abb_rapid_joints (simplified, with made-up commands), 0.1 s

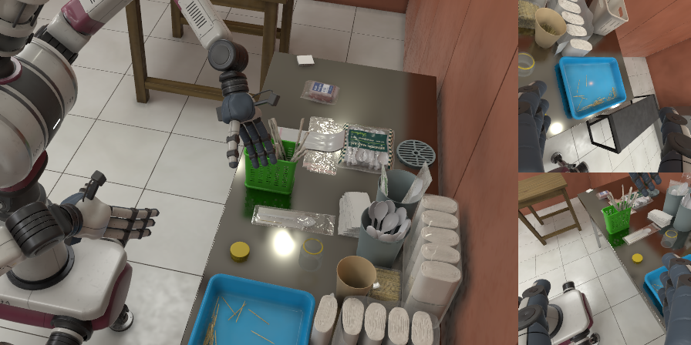R joints 143 87 65 133 -48 -52 64, 418 -192 357, 26 79 -55, 93 -36 -8, 126, tips 0 -75 145, 23 74 147, 0 74 147, -23 74 147. L joints 146 21 40 94 -2 -22 89, 644 -1 356, 37 -68 -63, -33 -73 60, 126, tips 0 76 145, 23 -74 147, 0 -74 147, -23 -74 147. Torso joints 183. Camera 802 -920 1272, -10 69 -72, 98 19 5
T_ROB_R: MoveAbsJ [143.3,86.9,64.6,132.9,-48.2,-52.0,64.2], v10, fine, tool0;
T_ROB_R: g_MoveTo 126.1;
T_ROB_R: Set_thumb [0.0,-75.3,145.1];
T_ROB_R: Set_index [23.0,73.6,146.7];
T_ROB_R: Set_middle [0.0,73.6,146.7];
T_ROB_R: Set_ring [-23.0,73.6,146.7];
T_ROB_L: MoveAbsJ [145.6,20.9,39.6,94.4,-2.0,-21.9,88.6], v10, fine, tool0;
T_ROB_L: g_MoveTo 126.1;
T_ROB_L: Set_thumb [0.0,75.7,144.9];
T_ROB_L: Set_index [23.0,-74.1,146.5];
T_ROB_L: Set_middle [0.0,-74.1,146.5];
T_ROB_L: Set_ring [-23.0,-74.1,146.5];
Set_torso [183.3];

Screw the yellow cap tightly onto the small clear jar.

T_ROB_R: MoveAbsJ [143.2,86.9,64.5,133.0,-48.2,-52.0,64.2], v10, fine, tool0;
T_ROB_L: MoveAbsJ [146.3,12.1,34.6,90.0,-11.9,-30.7,103.6], v400, fine, tool0;
